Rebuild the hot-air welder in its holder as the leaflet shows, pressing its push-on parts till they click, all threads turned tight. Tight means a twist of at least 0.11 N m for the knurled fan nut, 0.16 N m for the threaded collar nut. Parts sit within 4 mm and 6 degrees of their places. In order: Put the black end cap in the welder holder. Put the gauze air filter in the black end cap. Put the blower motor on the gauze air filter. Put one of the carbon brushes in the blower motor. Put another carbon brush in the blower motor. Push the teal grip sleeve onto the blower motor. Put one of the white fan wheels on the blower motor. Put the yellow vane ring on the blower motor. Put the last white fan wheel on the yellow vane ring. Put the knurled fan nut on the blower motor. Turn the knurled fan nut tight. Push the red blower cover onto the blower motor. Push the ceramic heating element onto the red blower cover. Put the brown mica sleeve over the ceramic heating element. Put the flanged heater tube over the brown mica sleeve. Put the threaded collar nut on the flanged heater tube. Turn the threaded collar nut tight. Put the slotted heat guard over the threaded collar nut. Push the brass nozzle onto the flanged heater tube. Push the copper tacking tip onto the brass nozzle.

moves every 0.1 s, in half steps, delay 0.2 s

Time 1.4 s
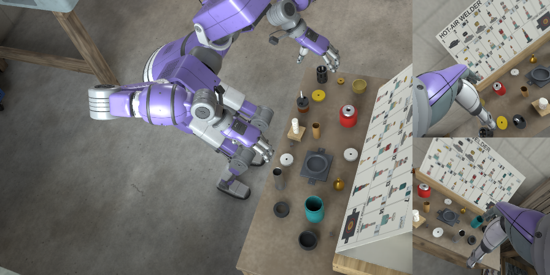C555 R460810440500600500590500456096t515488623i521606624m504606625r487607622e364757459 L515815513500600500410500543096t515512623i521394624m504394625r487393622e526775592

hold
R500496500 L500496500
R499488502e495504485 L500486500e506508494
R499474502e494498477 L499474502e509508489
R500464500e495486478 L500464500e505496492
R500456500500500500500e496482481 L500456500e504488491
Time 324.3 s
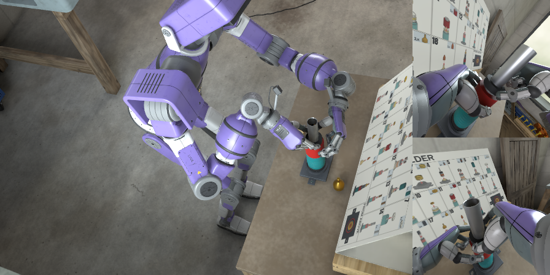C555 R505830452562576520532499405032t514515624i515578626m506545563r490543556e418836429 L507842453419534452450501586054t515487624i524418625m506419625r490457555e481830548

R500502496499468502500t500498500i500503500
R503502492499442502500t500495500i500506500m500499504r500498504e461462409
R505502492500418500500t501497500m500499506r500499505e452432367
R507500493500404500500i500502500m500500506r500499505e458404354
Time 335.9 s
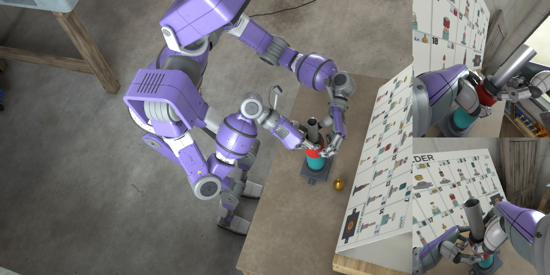C555 R505829452561577521534499406033t514514624i515579625m507545563r490543556e417836426 L507842453419534452450501586054t516487624i524418625m506418626r490457555e481830548

R505502492500408500500i500504500m500499506r500499505
R505500496500406500500m500500507r500499506
R505498496502408501500t500499500m500500506r500499506
R507498493502412501500m500500506r500499505
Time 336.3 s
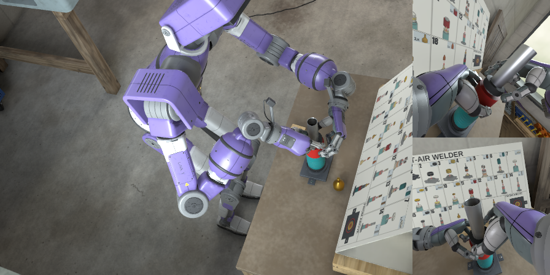C555 R505830452540577549579498439039t515510624i515583625m507544567r490542559e408821401 L507842453419534452450501586054t516487624i524418625m506419626r490457555e481830548

R510498492503418499500t500501500r500499504
R512500493503420499500
R515500495502418501500
R513498501500414500500
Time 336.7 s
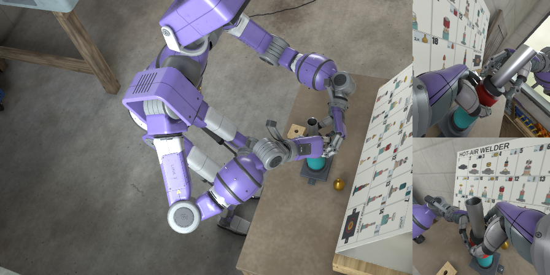C555 R506830452502577563600499498039t515509624i515584625m507544574r490540565e416804387 L507842453419534452450501586054t516487624i524418625m506419626r490457555e481830548

R511498505501404498500
R509498508503398499500
R510498511500398500500
R507500512497402501500
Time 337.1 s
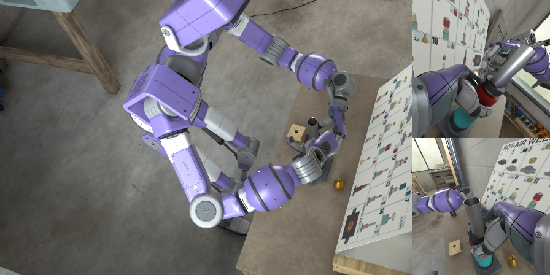C555 R506830451462577551579498561039t515510624i515584625m507544574r490540566e440804395 L507842453419534452450501586054t516487624i524418625m506419626r490457555e481830548

R503500509497418501500
R502500508497440501500
R501500503497464501500e543474533
hold
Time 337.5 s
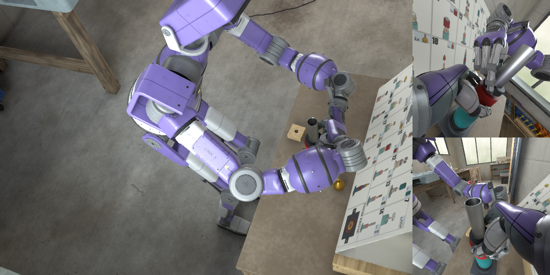C555 R507829452438577518525498597039t515510624i515584625m507544574r490540566e463797410 L507842453419534452450501586054t516487624i524418625m506419626r490457555e481830548

hold
hold
hold
hold
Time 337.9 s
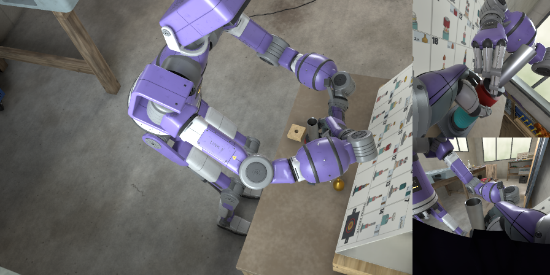C555 R507829452437577511515499599039t515510624i515584625m507544574r490540566e465795411 L507842453419534452450501586054t516487624i524418625m506419626r490457555e481830548

R502502501
R501504503
hold
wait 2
Rt500505500i500495500
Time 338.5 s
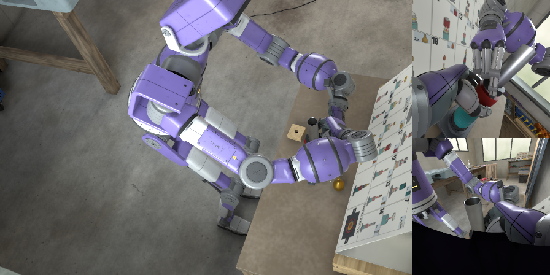C555 R507830453437577511515499599039t515510624i515584625m507544574r490540566e465795411 L507842453419534452450501586054t516487624i524418625m506419626r490457555e481830548

hold
Ri500495500
Rt500504500i500495500
Rt500499500i500495500
R501500498500504500500t501503500
R499500497500522500500t501509499i501491499m500500498r500500498
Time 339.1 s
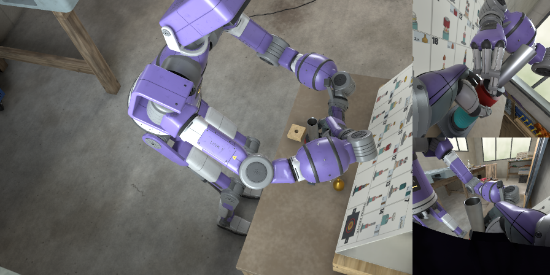C555 R507830453437577511515499599032t515514624i515578625m507544574r490540566e465795411 L507842453419534452450501586054t516487624i524418625m506418626r490457555e481830548

R499502494501544498500t501516498i502486498m500500497r500500497
R497502491501570498500t501516498i502485498m500500497
R493502488502592501500t501518497i501484497m500500497r500500497
R490500489502602501500i501484497m500500497r500500497e359524419
